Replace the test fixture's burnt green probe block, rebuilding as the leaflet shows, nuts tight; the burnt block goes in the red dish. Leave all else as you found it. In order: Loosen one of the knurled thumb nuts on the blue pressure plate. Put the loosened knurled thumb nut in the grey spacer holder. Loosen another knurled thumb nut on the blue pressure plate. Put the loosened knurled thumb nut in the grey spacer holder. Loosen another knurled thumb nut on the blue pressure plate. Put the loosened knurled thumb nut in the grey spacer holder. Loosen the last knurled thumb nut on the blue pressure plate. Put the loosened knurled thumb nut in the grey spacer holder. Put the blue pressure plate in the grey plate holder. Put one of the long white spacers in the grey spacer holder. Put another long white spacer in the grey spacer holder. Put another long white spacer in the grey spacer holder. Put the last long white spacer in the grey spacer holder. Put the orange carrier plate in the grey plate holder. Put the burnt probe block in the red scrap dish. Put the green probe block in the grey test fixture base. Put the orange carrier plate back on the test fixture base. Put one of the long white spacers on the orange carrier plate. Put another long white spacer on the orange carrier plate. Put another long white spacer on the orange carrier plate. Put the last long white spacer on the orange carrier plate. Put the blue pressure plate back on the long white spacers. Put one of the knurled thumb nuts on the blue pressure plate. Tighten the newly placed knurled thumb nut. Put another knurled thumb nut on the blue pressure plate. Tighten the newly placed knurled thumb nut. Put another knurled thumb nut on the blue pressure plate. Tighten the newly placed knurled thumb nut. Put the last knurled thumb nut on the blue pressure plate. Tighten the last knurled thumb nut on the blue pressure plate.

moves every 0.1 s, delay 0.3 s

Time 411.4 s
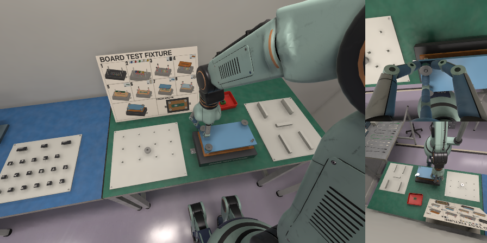C556 R519633329500600500597500476031t500476646i520511646m480511646e541513268 E490556

R500500500500444500500
R500500500499442500500
R500500500499443501500
R500500500500443501500
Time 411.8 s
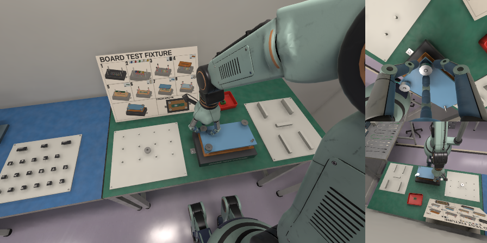C556 R519633329500600500588500548035t500474646i522513647m478513646e541513268 E490556

R500500500500443500500
R500500500500443500500
R500500500500443500500
R500500500500443501500
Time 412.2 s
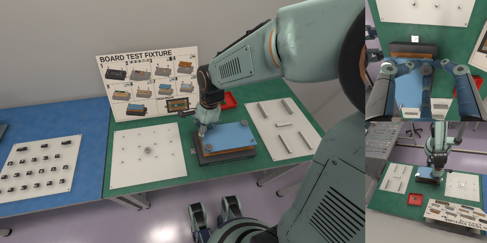C556 R519633329500600500509500600036t500474646i522513647m477513646e541513268 E490556

R500500500499443501500
R500500500499444500500
R500500500500443500500
R500500500500443500500
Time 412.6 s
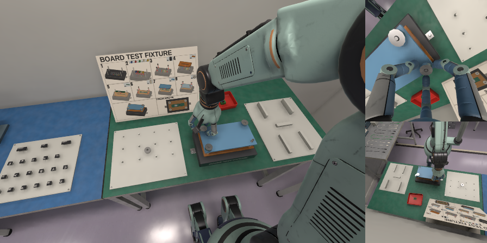C556 R519633329500600500430500572036t500474646i522513647m477513646e541513268 E490556

R500500500500443500500
R500500500500443501500
R500500500500442501500
R500500500500444500500
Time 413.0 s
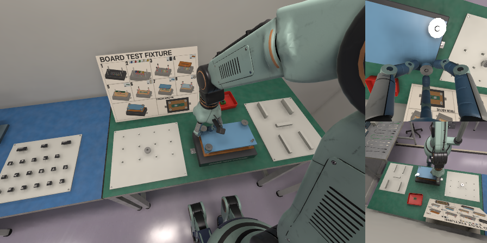C556 R519633329500600500400500505036t500474646i522513647m477513646e541513268 E490556

R500500500500443500500
R500500500500443500500
R500500500500447500500
R500500500500467500500
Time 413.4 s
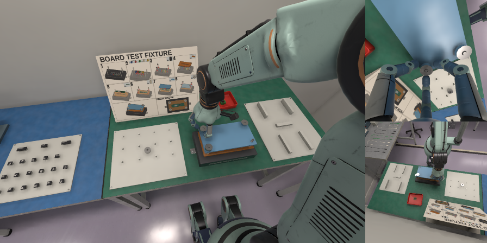C556 R519633329500600500439500420036t500474646i522513647m477513646e541513268 E490556

hold
hold
hold
Rt500504500i496498500m504498500
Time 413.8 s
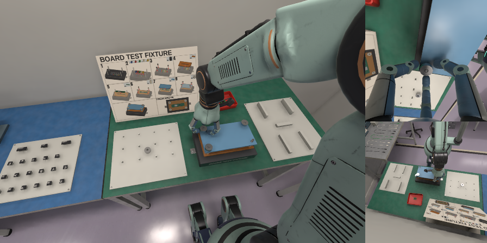C556 R519633329501600500487500401036t500474646i522513647m477513646e541513268 E490556

hold
Rt500504500i496498500m504498500
Rt500504500i496497500m504497500
Rt500504500i496497500m504497500
Rt500502500i499499500m502499500
